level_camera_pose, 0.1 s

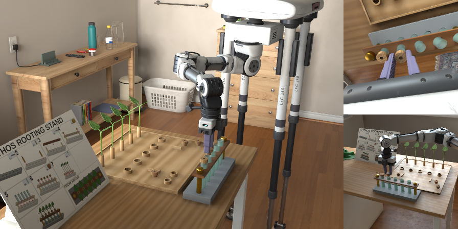R 142 619 1316, 0 100 -1, 38 1 93, 25. Base. Camera 775, 1 35 94, 100 -2 0
R535655579500600499538501593025 B500500500

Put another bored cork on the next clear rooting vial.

R535658579500600499538501593000
